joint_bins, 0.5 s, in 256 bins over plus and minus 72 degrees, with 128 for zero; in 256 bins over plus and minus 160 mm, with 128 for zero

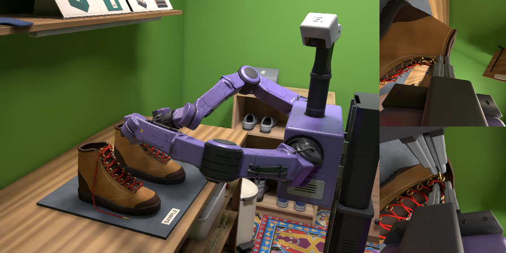R joints 119 -8 67 77 -98 -90 48, 633 97 200, 92 -13 -37, 34 -20 92, 12. L joints 117 54 64 91 -13 -34 50, 649 148 205, 50 -79 -36, 34 -20 92, 3. Torso joints 603. Base. Camera 58 1267 671, 30 -89 -34, -94 -33 4

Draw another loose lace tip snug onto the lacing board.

132 142 129 146 118 136 115 33 150 141 115 134 124 111 151 0 128 128 128 128
